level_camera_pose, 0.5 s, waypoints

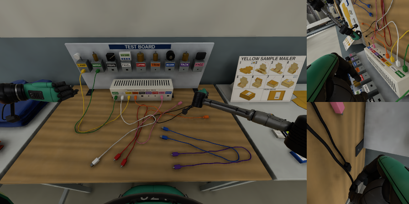R 334 507 479, 77 63 9, -18 8 98, 4, tips 17 33 124, 16 60 125, 6 45 64, -10 42 57, -21 41 52. L -366 321 378, 29 37 88, -94 -6 33, 12, tips 16 -28 124, 15 -66 125, 7 -43 74, -10 -40 66, -22 -39 59. Base. Head 0 43. Camera 565, 0 73 69, 100 0 0
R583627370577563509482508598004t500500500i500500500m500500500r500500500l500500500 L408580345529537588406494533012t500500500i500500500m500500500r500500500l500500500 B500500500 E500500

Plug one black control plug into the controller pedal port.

R580625369577562513477508597000t503527489i505473488m500501499r500501500 L408580345528538588406493533012i500500499 B500499500 E500498
